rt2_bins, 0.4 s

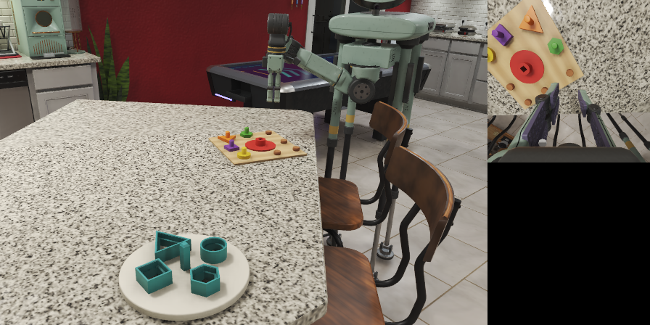R 690 -183 157, 0 0 -100, -93 -38 0, 33. Base. Camera 2029 489 514, -80 -47 -38, -52 86 2

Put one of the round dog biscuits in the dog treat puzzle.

0 121 121 89 129 128 74 184 128 128 128
